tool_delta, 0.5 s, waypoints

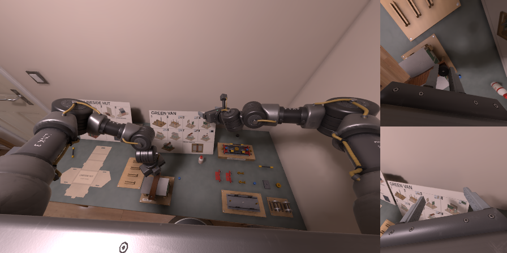R 100 476 512, -33 50 80, 92 0 38, 94. L -181 691 257, 0 100 0, 76 0 65, 24. Base. Camera 805, 0 76 64, 100 0 0

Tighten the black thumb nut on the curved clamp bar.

R500500499 L498499500500500641476 B500500500
